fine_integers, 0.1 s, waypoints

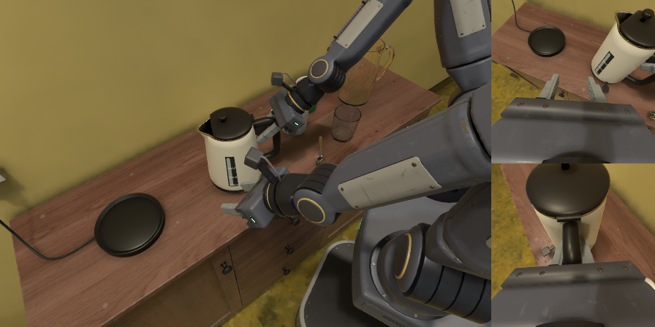R 493 -8 946, 52 49 -70, 68 -73 -1, 24. L 417 213 998, 74 -4 -67, -7 -100 -2, 55. Camera 211 463 1498, 37 -52 -77, -85 -53 -5
49307,-801,94621,-24690,-9647,-10418,2363,41743,21254,99757,28601,-1129,12778,5476

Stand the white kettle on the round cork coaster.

49275,-740,94568,-24467,-9574,-10621,23,41520,19828,98902,28641,-866,12385,5476
